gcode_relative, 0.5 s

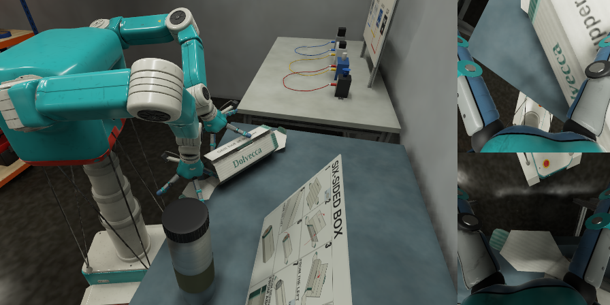R 351 -177 794, -8 -3 -100, 92 39 -8, 126, tips 0 -105 99, 104 0 100, 0 105 98, -104 0 100. L 481 -1 877, 44 24 -87, 78 -58 23, 126, tips 0 105 99, 104 0 100, 0 -104 100, -105 0 99. Base. Camera 451 -826 1430, 3 80 -60, 100 -6 -2

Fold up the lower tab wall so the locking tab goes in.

T2 G91 G1 X1.5 Y0.3 Z-2.7 A0.5 B1.7 C-1.6 S126.1
